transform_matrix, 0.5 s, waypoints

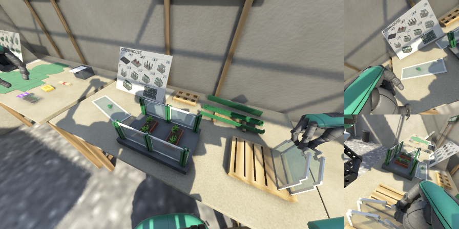R 302 -461 162, -24 27 -93, 50 86 12, 0, tips 15 38 124, 24 51 126, 5 52 124, -10 40 62, -21 39 56. L 520 440 318, 0 0 -100, -94 34 0, 19, tips 15 -23 124, 15 -70 125, 7 -44 74, -10 -40 66, -21 -39 59. Base. Head -6 37. Camera 143 -9 494, 71 -8 -70, -10 -100 1
right matrix: -0.835 0.497 -0.238 0.302 0.434 0.859 0.271 -0.461 0.339 0.123 -0.933 0.162; gripper: 0.000; thumb: 0.015 0.038 0.124; index: 0.024 0.051 0.126; middle: 0.005 0.052 0.124; ring: -0.010 0.040 0.062; little: -0.021 0.039 0.056
left matrix: -0.345 -0.939 0.003 0.520 -0.939 0.345 -0.001 0.440 0.000 -0.003 -1.000 0.318; gripper: 0.019; thumb: 0.015 -0.023 0.124; index: 0.015 -0.070 0.125; middle: 0.007 -0.044 0.074; ring: -0.010 -0.040 0.066; little: -0.021 -0.039 0.059
base: 0.000 0.000 0.000
head: -0.099 0.641

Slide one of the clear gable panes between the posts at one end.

right matrix: -0.836 0.495 -0.237 0.303 0.433 0.860 0.271 -0.459 0.338 0.124 -0.933 0.185; thumb: 0.017 0.060 0.116; index: 0.021 0.042 0.122; middle: 0.005 0.045 0.121; ring: -0.010 0.041 0.057; little: -0.021 0.040 0.053
left little: -0.020 -0.039 0.059
head: -0.097 0.641
